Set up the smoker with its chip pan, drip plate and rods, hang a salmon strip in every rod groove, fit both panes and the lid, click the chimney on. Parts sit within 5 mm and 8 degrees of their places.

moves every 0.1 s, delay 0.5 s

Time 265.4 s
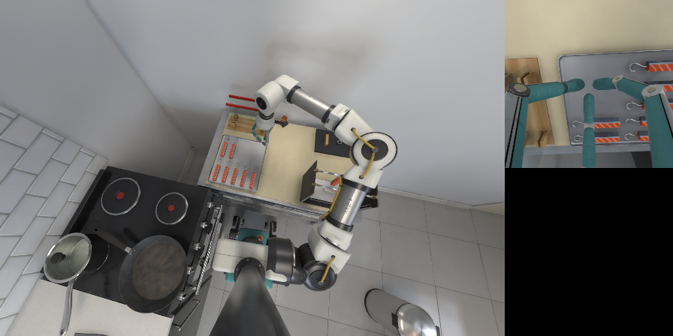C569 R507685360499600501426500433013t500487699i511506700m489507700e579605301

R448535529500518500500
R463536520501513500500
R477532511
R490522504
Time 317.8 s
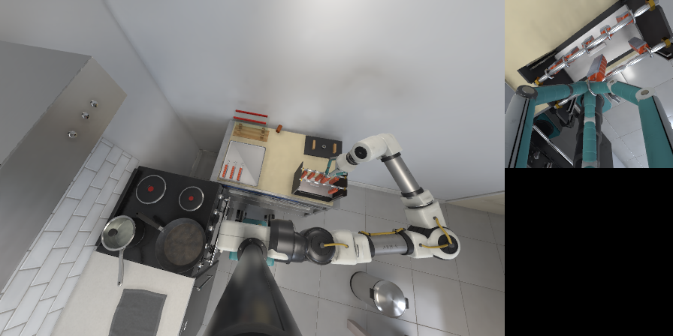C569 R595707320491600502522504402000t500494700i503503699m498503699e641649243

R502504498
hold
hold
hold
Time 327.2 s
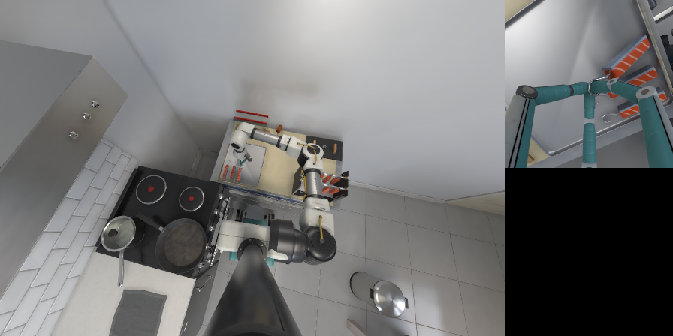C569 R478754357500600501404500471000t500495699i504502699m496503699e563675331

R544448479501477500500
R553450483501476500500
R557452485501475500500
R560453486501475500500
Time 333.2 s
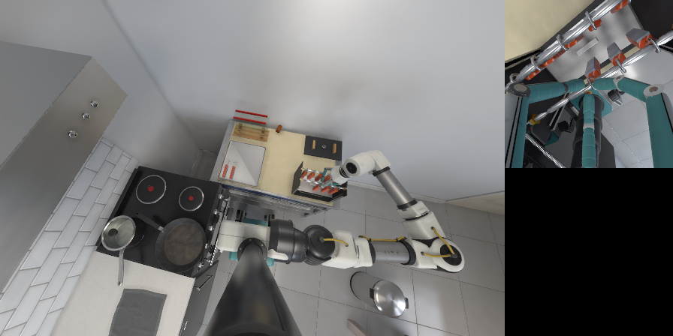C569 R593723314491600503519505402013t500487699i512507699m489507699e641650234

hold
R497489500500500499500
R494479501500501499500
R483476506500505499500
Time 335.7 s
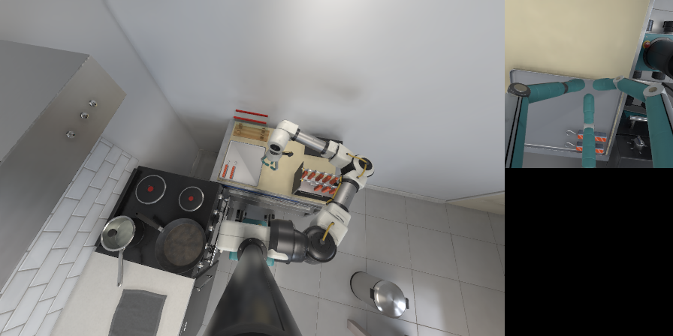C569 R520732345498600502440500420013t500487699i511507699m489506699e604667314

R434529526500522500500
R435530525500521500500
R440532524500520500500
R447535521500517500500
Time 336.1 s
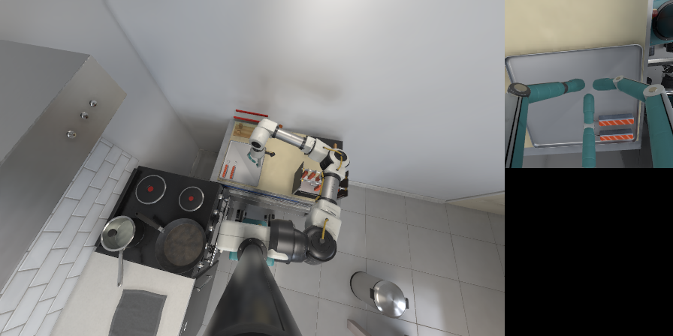C569 R500741353499600501423500436013t500487699i511507699m489506699e584674324

R462535514500512500500
R477532508
R490522503
hold
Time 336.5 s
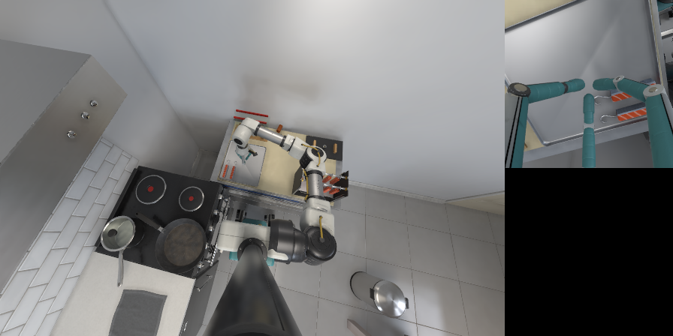C569 R481751362500600500410500455013t500487699i511507699m489506699e563679329

hold
hold
hold
hold
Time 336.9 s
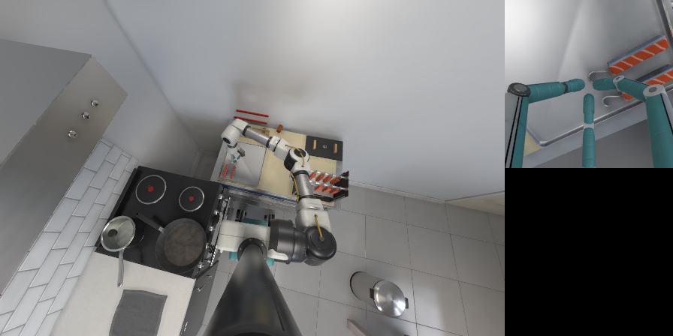C569 R468762367501600499405500470013t500487699i511507699m489506699e548683329

hold
R500509498501501500500
R500518498
R500524498
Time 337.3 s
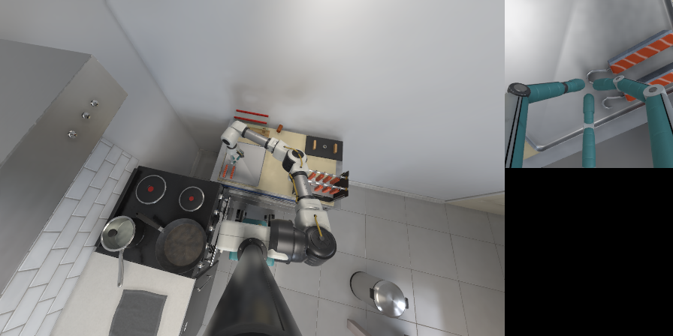C569 R467765368500600499405500470013t500487699i511507699m489506699e546684329

R500523498
R500516498
hold
R499503499
Rt500502500i499499501m502499500
Rt500504500i497498501m504498500
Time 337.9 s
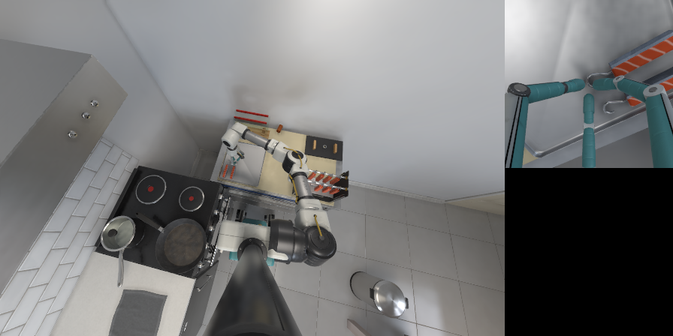C569 R467769368500600500404500471013t500487699i511507699m489506699e546686328

Rt500504500i497497500
Rt500499500i496497500m504498500
Rt500498500i495497500m504497500
Rm504497500
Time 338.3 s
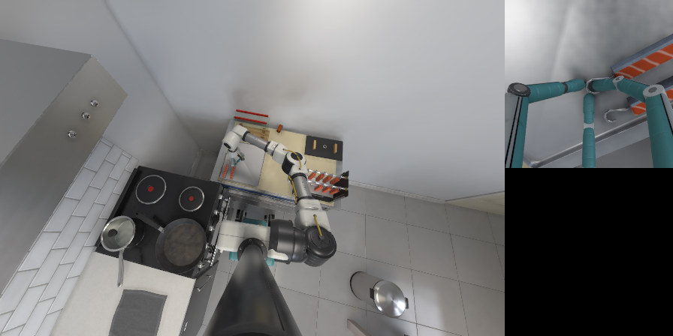C569 R467773367500600500404500471013t500487699i510507699m489506699e546688327

Rt500502500i497499499m503499499
Rt500506498i493496496m507497496
Rt500506498
Rt500506498i493496497m507497497
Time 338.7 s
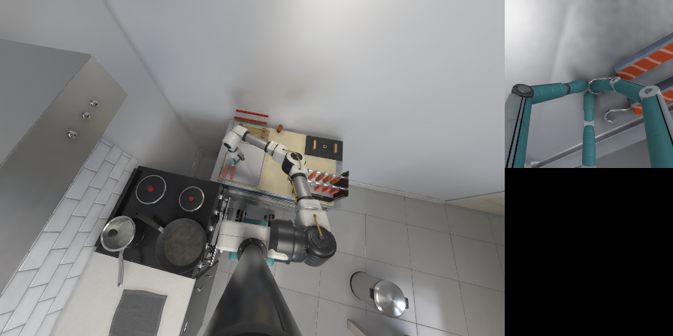C569 R467773367500600500404500471006t500490699i507504700m492505700e546688327

hold
hold
R499493498t500502501i503502501m497502501
R499486496
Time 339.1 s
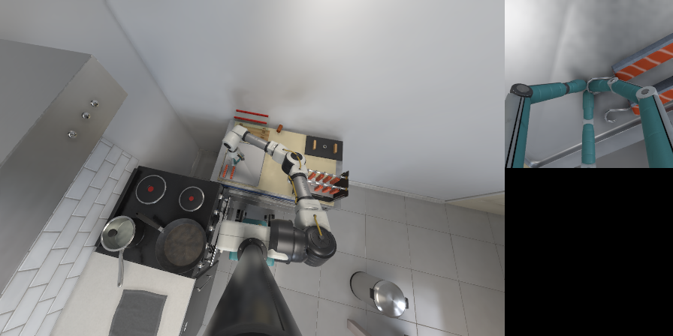C569 R467773367500600500404500471002t500490699i505503700m494503699e546688327

R498476494t500503501m497501501
R497468490t500505500
R495457485t500504498i495496498m504497498
R494448479t500505497i492494497m508495497
R493442473500499500500t500505497
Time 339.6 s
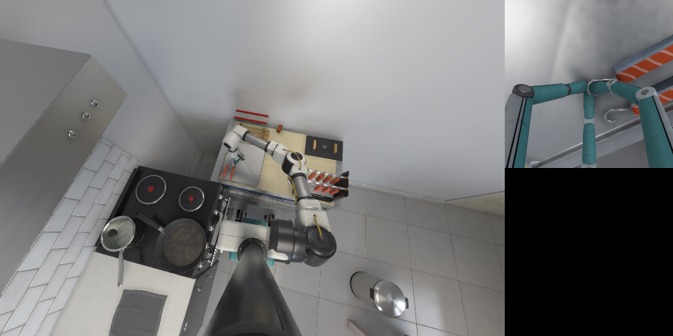C569 R467772367500600500404500471000t500493699i504503699m496503699e546688327

R493439468500497500500
R497439464500493500500t500505499
R504440463500490500500
R515444465500486500500
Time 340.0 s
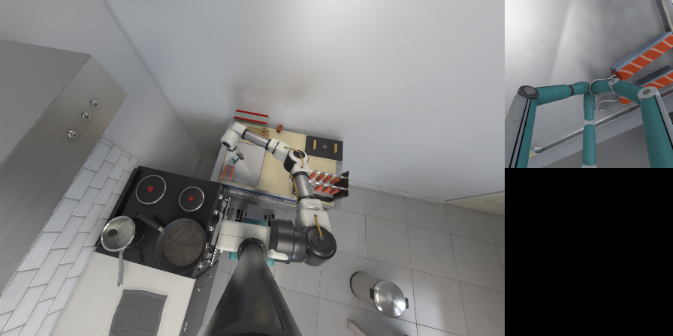C569 R466762364500600500404500471000t500495699i505503699m494504699e548685329

R527448468500482500500
R540453474501480500500e544476499
R552458478501478500500e554465497
R560462482501477500500e564465492
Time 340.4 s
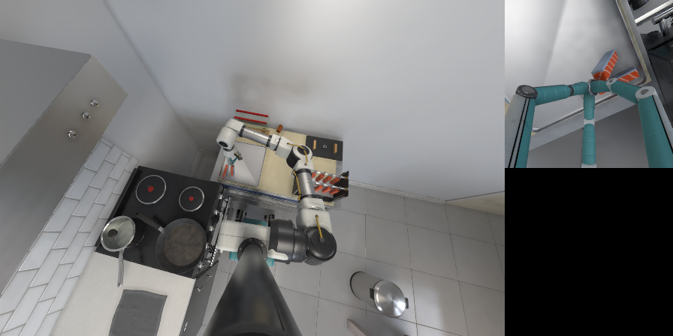C569 R465744355500600501406500467000t500496699i504501699m495503699e551678331

R565465483500477500500
R568466484500477500500
R568466485500477500500
R568466485501477500500
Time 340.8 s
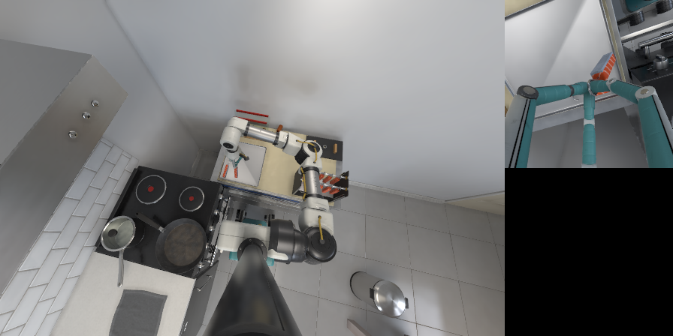C569 R474729346499600502413500450000t500496699i504501699m495504699e560671332

R568467485501477500500e569472464
R568467485501478500500e567471459
R568467486501478500500
R568467485501478500500
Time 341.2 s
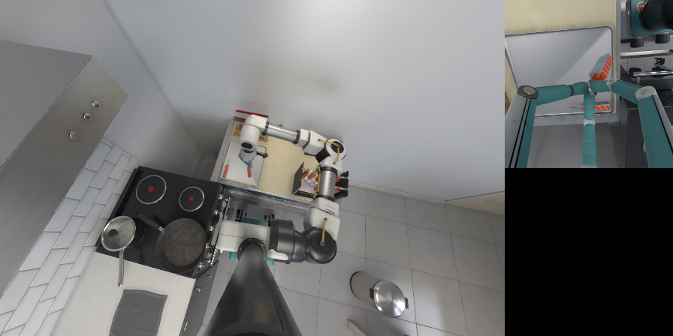C569 R494718341497600503428500431000t500496699i504501699m495504699e579662329

R568467486501477500500
R568466486501477500500
R568466485501477500500
R567467485501477500500
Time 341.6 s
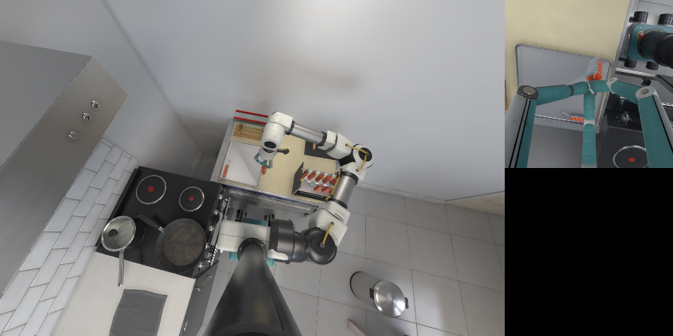C569 R515708337496600504447501415000t500496699i505502699m495504699e600655319

R566468486501476500500
R563471487501477499500
R560475488501478499500
R553483488501480500500
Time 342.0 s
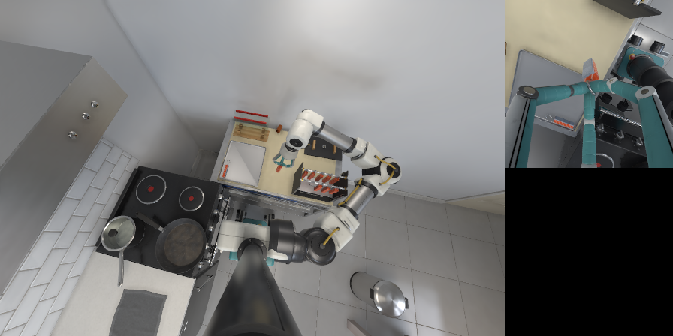C569 R536698333494600504469502405000t500495699i505502699m495504699e618650303

R546493489501482500500e520500449
R538507490500485500500
R532521492500489499500
R526537493500493499500
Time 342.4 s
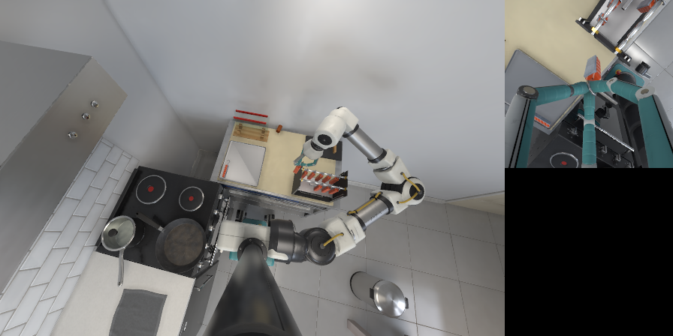C569 R556689329492600504493503400000t500495699i505502699m495504699e630648285

R523550492500495499500
R521557491
R519559491
R516554491
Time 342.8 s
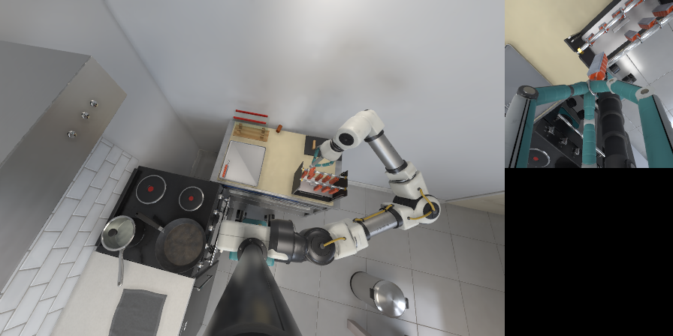C569 R571687326491600503512504401000t500496699i504502699m495504699e636648270

R513547493501500500500
R509535494
R505524495
R502513496
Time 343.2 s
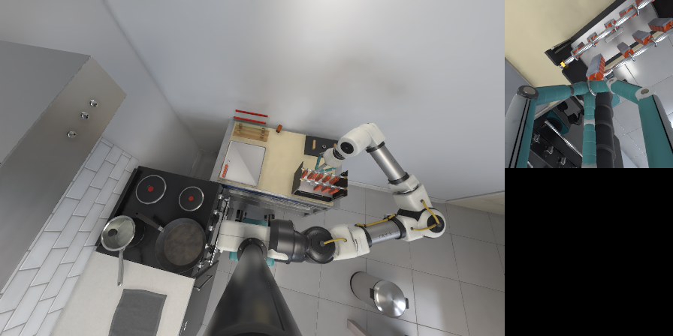C569 R579702324492600502518504402000t500496699i504502699m495504699e639651259

R500506498
hold
hold
hold
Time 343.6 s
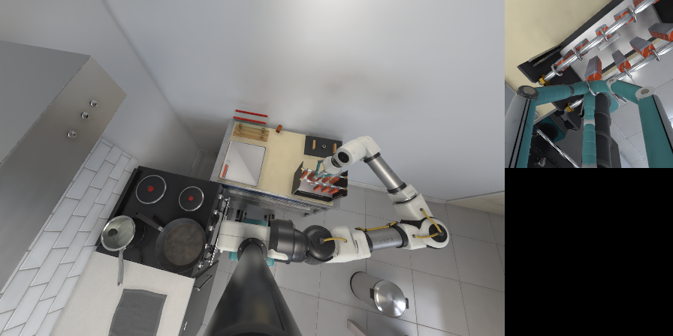C569 R583717322492600503518504402000t500496699i505502699m495504699e641654250

hold
R497499498
R497500496
R496501493
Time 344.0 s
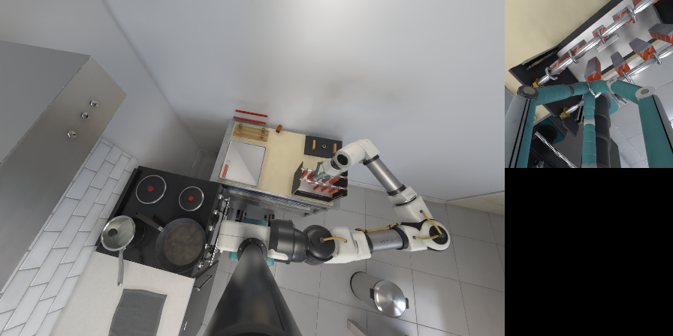C569 R584719322492600503518505402000t500495699i505502699m495504699e641654248

R496502491
R495503490
R495504489500499500500
R496504489
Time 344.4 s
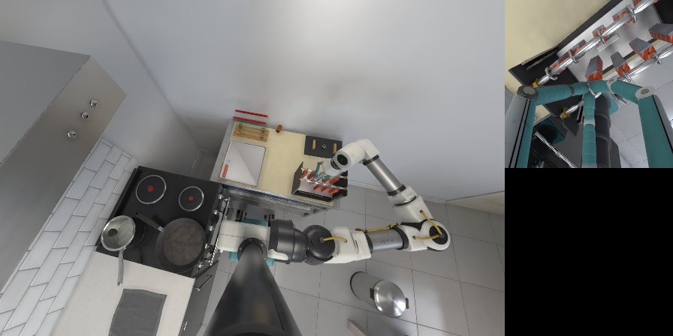C569 R583720322492600503518505402000t500495699i505502699m495504699e641654248

R496504490
R497503493
R497503495
Rt500501499i496499499m503497499
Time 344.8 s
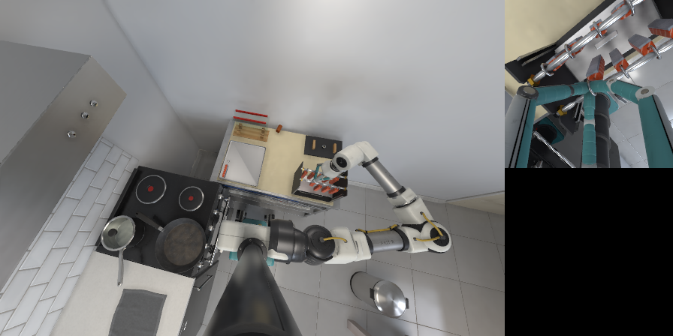C569 R583721319492600503518505402000t500496699i505502699m495504699e641654247

Rt500496500i502502500m498501500
Rt500492500i506505500m494503500
Rt500493500i506505500
Ri505503500
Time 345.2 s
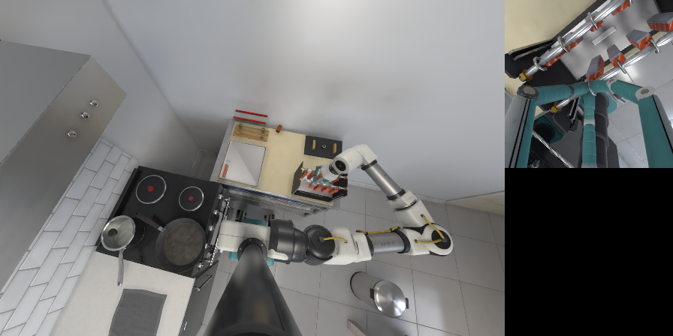C569 R582722317491600503519505402000t500496699i505502699m495504699e641654245

hold
hold
hold
hold
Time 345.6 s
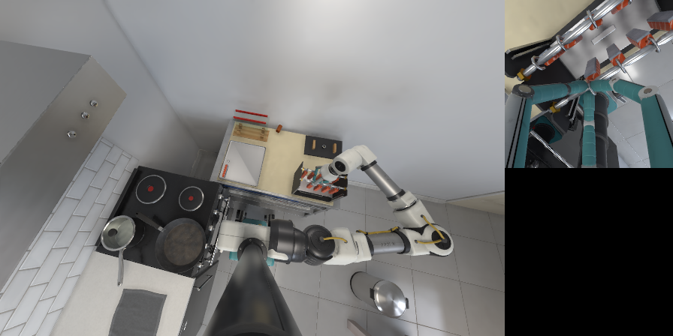C569 R582723317491600503519505402008t500489699i509505699m491505699e641654244

hold
hold
R497489499
R494480500500501499500i499500500
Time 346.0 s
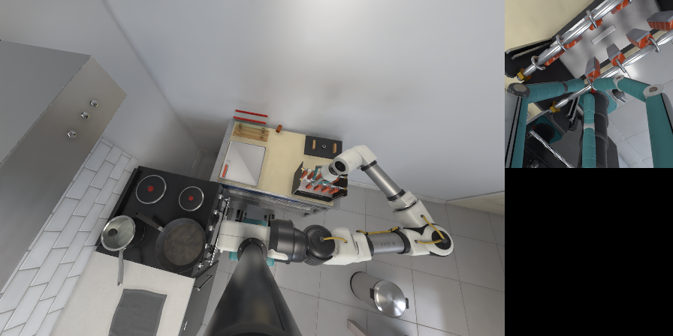C569 R582723316491600503519505402014t500487699i512507699m489507699e641654244

R483477505500505499500t500504499i494497498m505497498
R470481511500509499500t500499500i499500500m499500500
R454488519500514499500t500500501m499500501
R441493524499518499500
R433498527499520499500
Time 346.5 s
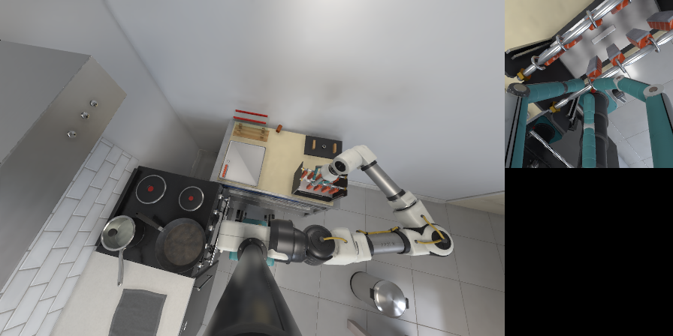C569 R582722316491600503519504402014t500487699i512507699m489507699e641654244

R428502528499520500500e471514581
R428507528499521500500e465513578
R428511528499522500500e459513575
R429516528499523499500e456515570
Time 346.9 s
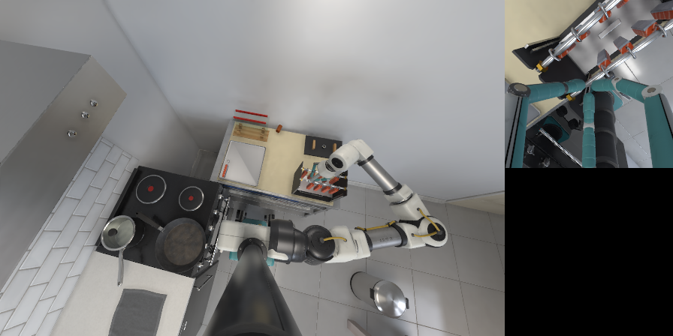C569 R575716320492600504511504401012t500487699i510506699m490506699e640655254

R430519527499523499500e452515565
R431523527499523499500
R431525526500522500500
R432526526500522500500
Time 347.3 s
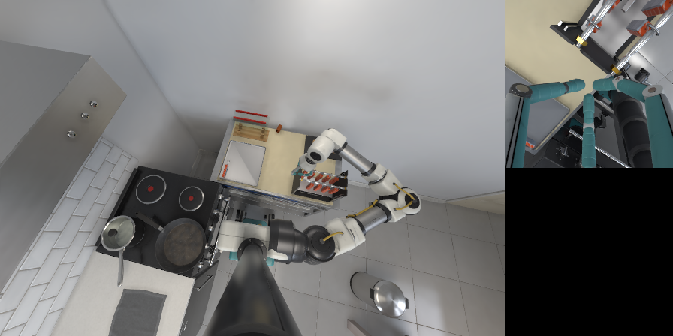C569 R554717328494600503490503401012t500487700i510507699m489506700e632660280

R432527526500522500500
R433527526499522499500
R433528526499521499500
R433528526499521499500
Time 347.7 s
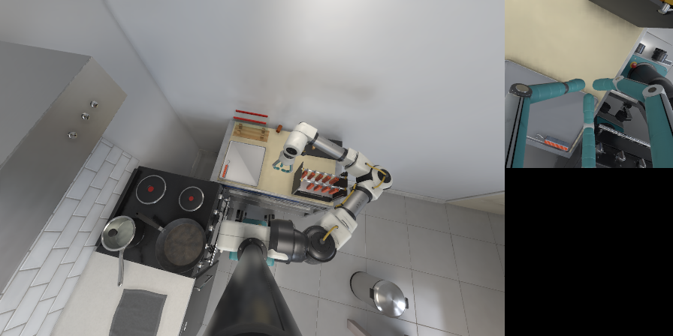C569 R534723337496600503466501406012t500487700i510507699m489506700e617665302

R433528526500521500500
R433527526500522500500
R433527526500522500500
R433528526500522500500
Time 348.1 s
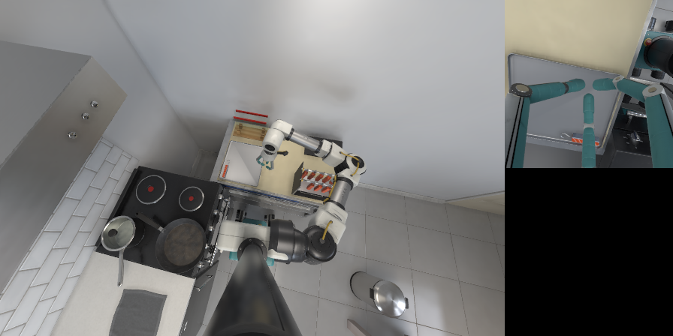C569 R513731345497600503445501417013t500487700i510507699m489506700e598671317

R433528527500521499500
R433528526500521499500
R434528526500521499500
R438531524500520500500
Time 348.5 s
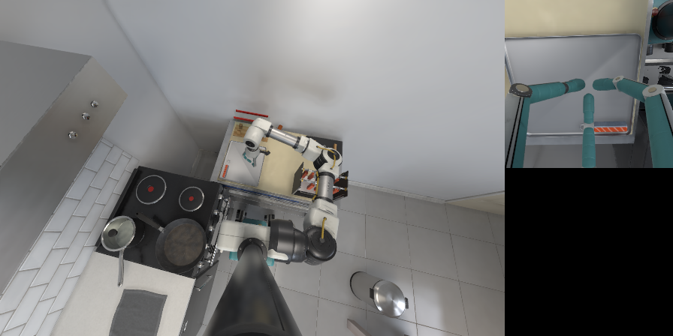C569 R493740354499600501427500431013t500487700i511507699m489506700e578676326

R446533521500518500500
R462534514501513500500
R478531508
R490522503
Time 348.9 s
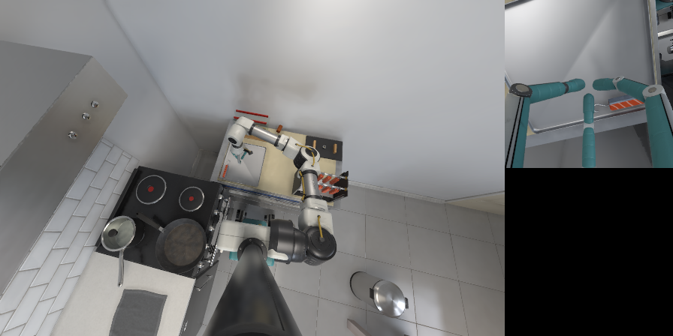C569 R473749362500600500413500450013t500487700i511507699m489506700e556680330

hold
hold
hold
hold
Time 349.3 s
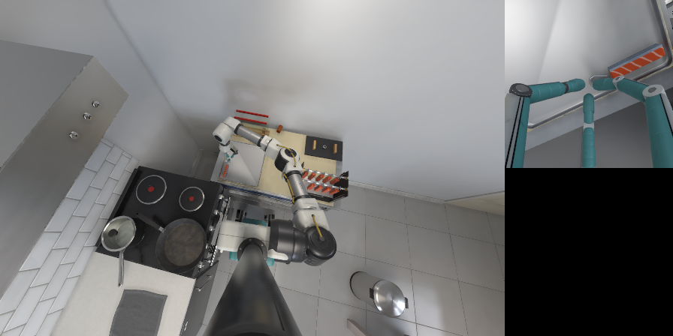C569 R457760369501600499405501468013t500487700i510507699m489506700e535682329

hold
hold
hold
R500499499
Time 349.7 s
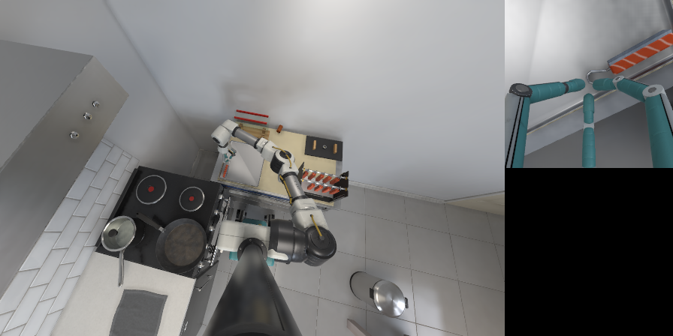C569 R454765370501600500404501471013t500487700i510507699m489506700e532684328

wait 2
R501508499500500501500
R502518499
R502524499
R501523499
R500516499
hold
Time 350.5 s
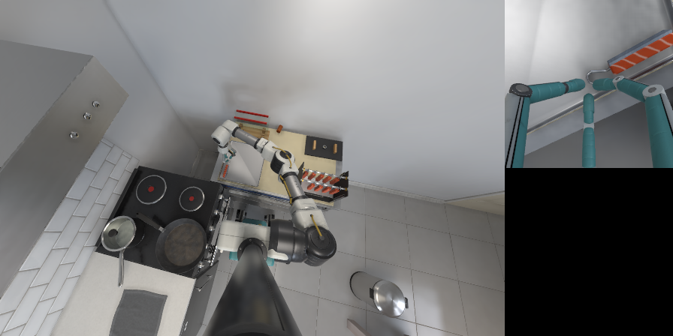C569 R454765371501600500404501471013t500487700i510507699m489506700e532684328

Ri501500500
Rt500504499i498498500m503499500
Rt500506499i496497500m505498500
Rt500506500m505497500
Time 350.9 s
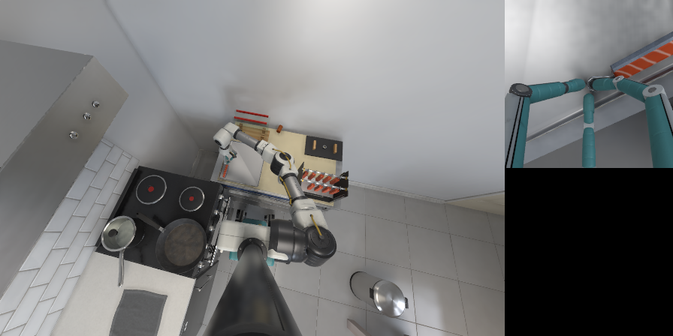C569 R455772370500600500404500471013t500487700i510507699m489506700e532687327

Rt500505500i496498500m504497500
Rt500499500i501500500m505497500
Rt500503499i497498499m503498499
Rt500507497i492495496m507496496
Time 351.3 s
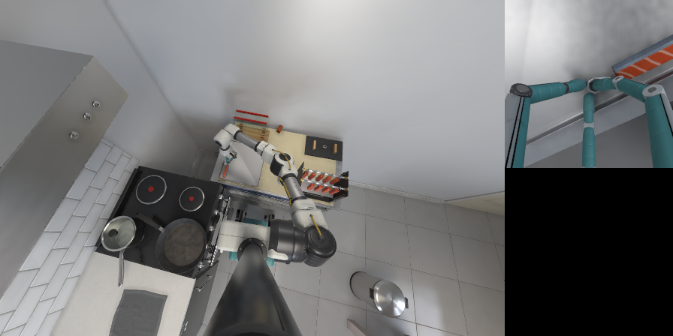C569 R455774371500600500404500471009t500490700i510506699m490506700e532688326

Rt500507498i492495497
Rt500506498m507496497
hold
hold
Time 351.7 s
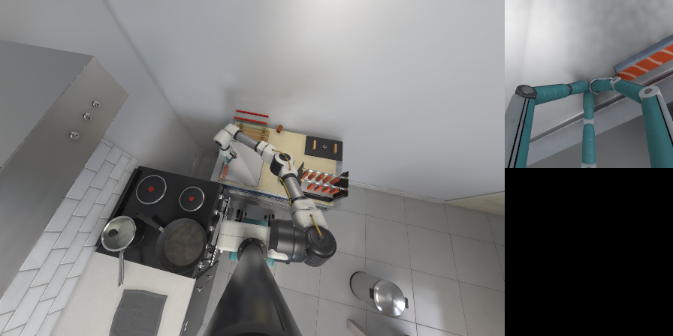C569 R455774371500600500404500471003t500492700i509505700m494503700e532688326

R499493497
R499486496
R498476493
R498468491
R496458485
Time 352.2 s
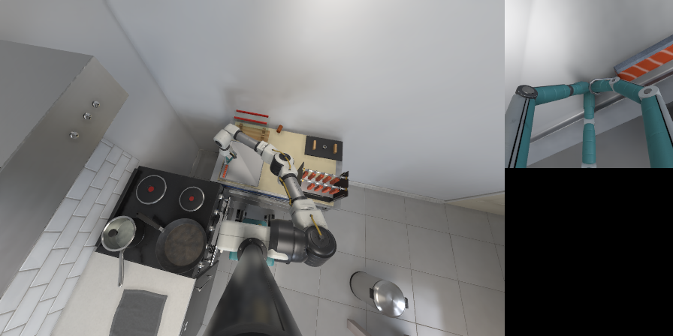C569 R455774371500600500404500471000t500495699i506504699m495503699e532688326

R495449480
R493442473500499500500
R494440468500497500500i495497498
R498440465500494500500
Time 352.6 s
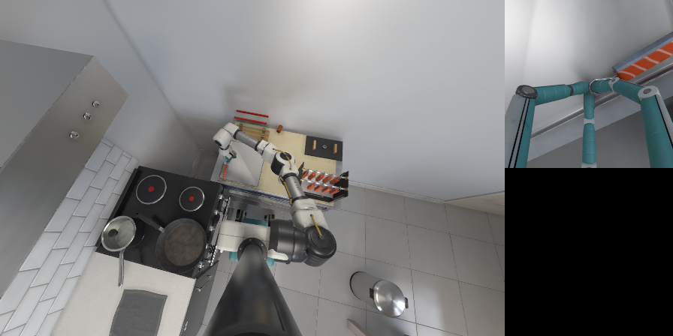C569 R455770369500600500404500471000t500495699i506503699m495503699e533687327

R504442463500491500500
R514445465500487500500
R526450468500484500500i495497498
R540455473500481500500e545475506
